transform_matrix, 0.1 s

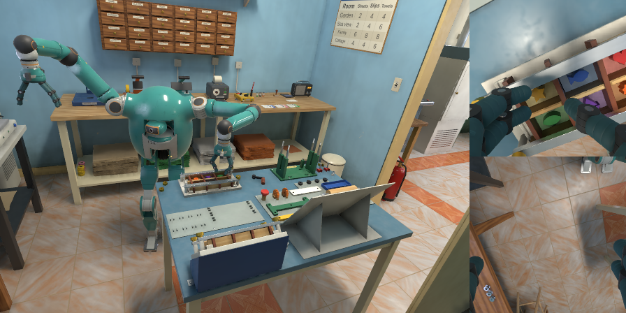R 373 -481 407, 0 0 -100, 0 100 0, 126, tips 0 -75 146, 12 74 147, -12 74 147. L 458 328 111, 1 0 -100, -27 -96 0, 32, tips 0 25 145, 12 -24 147, -12 -24 146. Base. Camera 1650 128 805, -87 19 -45, 17 98 9
right matrix: -1.000 0.001 -0.001 0.373 0.001 1.000 0.000 -0.481 0.001 0.000 -1.000 0.407; gripper: 0.126; thumb: 0.000 -0.075 0.146; index: 0.012 0.074 0.147; middle: -0.012 0.074 0.147
left matrix: 0.963 -0.269 0.005 0.458 -0.269 -0.963 -0.002 0.328 0.006 0.001 -1.000 0.111; gripper: 0.032; thumb: 0.000 0.025 0.145; index: 0.012 -0.024 0.147; middle: -0.012 -0.024 0.146
base: 0.000 0.000 0.000

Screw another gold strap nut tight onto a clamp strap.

right matrix: -1.000 0.001 0.001 0.373 0.001 1.000 0.001 -0.481 -0.001 0.001 -1.000 0.408
left matrix: 0.997 -0.072 0.002 0.463 -0.072 -0.997 -0.009 0.265 0.003 0.009 -1.000 0.111
